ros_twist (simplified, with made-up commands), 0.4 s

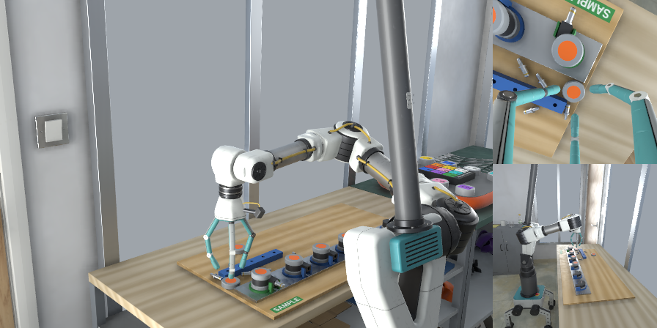R 504 120 64, 0 0 -100, 2 100 0, 61, tips 0 -37 199, 32 18 199, -32 19 199. Base. Camera -599 903 742, 77 -58 -28, -60 -80 1

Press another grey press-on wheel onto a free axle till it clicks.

twist: {linear: {x: -0.001, y: -0.006, z: -0.069}, angular: {x: 0.01, y: -0.09, z: -0.16}}
gripper: {position: 0.054}
thumb: {thumb_x: 0.000, thumb_y: 0.013, thumb_z: 0.000}
index: {index_x: -0.010, index_y: -0.005, index_z: 0.000}
middle: {middle_x: 0.011, middle_y: -0.005, middle_z: 0.000}
cmd_vel: {linear: {x: 0.000, y: 0.000}, angular: {z: 0.000}}
